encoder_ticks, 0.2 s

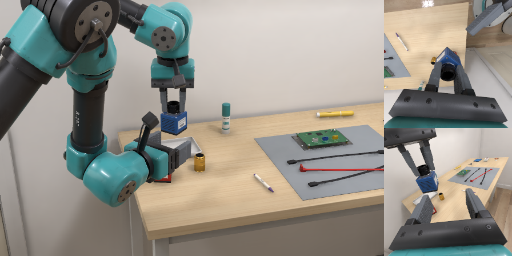R joints -14 37 140 -5 -79 -18, 579 -115 995, 93 36 -3, 36 -93 -1, 70. L joints -32 44 83 -19 64 96, 640 -32 1047, 0 0 -100, -81 59 0, 29. Camera 17 -1018 1555, 51 74 -44, 82 -57 0
1889,2466,3646,1988,1155,1844,70,1687,2552,2997,1834,2782,3137,29

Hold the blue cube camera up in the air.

1844,2497,3615,2000,1149,1837,70,1687,2553,2993,1835,2786,3141,0
